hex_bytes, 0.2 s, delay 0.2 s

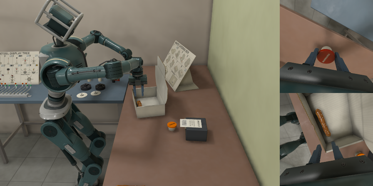R -37 733 1382, 2 100 -3, 100 -2 0, 34. L -77 815 1812, 22 98 3, -14 0 99, 52. Base. Camera 872, -2 47 88, 100 4 0

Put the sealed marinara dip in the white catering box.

5308598548068089D5B0F73E54C769800800800940800800800
